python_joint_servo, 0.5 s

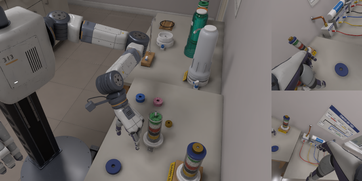R joints 120 60 -76 113 90 -99 52, 472 -257 416, 0 0 -100, 100 0 0, 96, tips 15 -12 123, 21 106 124, 4 106 125, -13 107 122, -28 104 102. L joints 73 34 -77 112 45 -81 70, 553 61 119, 0 -6 -100, -99 12 0, 52, tips 15 -1 124, 15 -92 126, 6 -43 74, -10 -40 66, -22 -39 59. Torso joints 671. Base. Camera 843 -304 800, -42 60 -68, 81 58 1
right.servo_j([2.090, 1.050, -1.325, 1.972, 1.565, -1.720, 0.914])
right.gripper.move(0.096)
right.move_thumb(0.015, -0.012, 0.123)
right.move_index(0.021, 0.106, 0.124)
right.move_middle(0.004, 0.106, 0.125)
right.move_ring(-0.013, 0.107, 0.122)
right.move_little(-0.028, 0.104, 0.102)
left.servo_j([1.280, 0.602, -1.344, 1.949, 0.788, -1.414, 1.215])
left.gripper.move(0.052)
left.move_thumb(0.015, -0.001, 0.124)
left.move_index(0.015, -0.092, 0.126)
left.move_middle(0.006, -0.043, 0.074)
left.move_ring(-0.010, -0.040, 0.066)
left.move_little(-0.022, -0.039, 0.059)
torso.move(0.671)
base.move(0.000, 0.000, 0.000)

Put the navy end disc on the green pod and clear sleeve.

right.servo_j([2.088, 1.050, -1.326, 1.976, 1.564, -1.718, 0.917])
left.servo_j([1.206, 0.419, -1.467, 1.866, 0.631, -1.396, 1.261])
left.move_index(0.015, -0.093, 0.126)
left.move_little(-0.021, -0.039, 0.060)
torso.move(0.672)
